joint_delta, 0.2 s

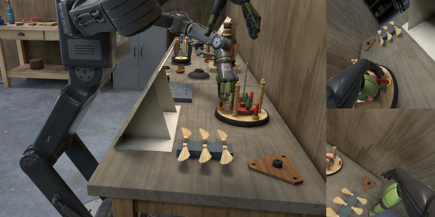R joints 98 54 -66 120 -104 98 -118, 448 -204 375, 0 0 -100, 100 0 0, 96, tips 15 -12 123, 21 106 124, 4 106 125, -13 107 122, -28 104 102. L joints 73 47 -91 95 99 -47 -39, 473 132 81, 0 1 -100, -23 97 1, 27, tips 15 -26 125, 24 -67 125, 7 -68 126, -10 -40 66, -22 -39 59. Torso joints 453. Base. Camera 362 -1007 464, -11 93 -36, 99 12 1

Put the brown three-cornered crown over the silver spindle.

L512506506511502488510501t500500500i500499500m500500500r500500501l500500499 B500500500
